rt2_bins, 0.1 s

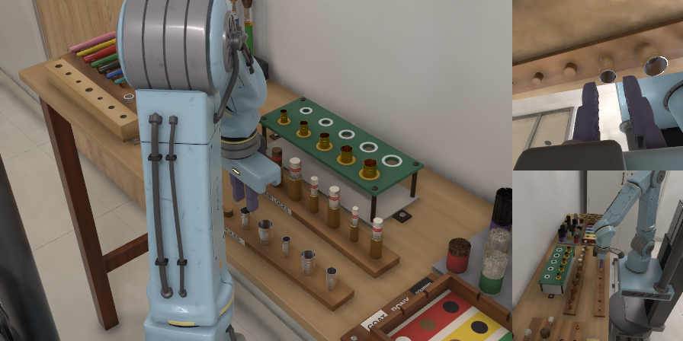R 304 232 74, 0 0 -100, 0 -100 0, 23. Base. Camera -193 -477 765, 48 64 -60, 78 -63 -5

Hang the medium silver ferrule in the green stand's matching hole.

0 128 128 123 128 128 128 173 128 128 128
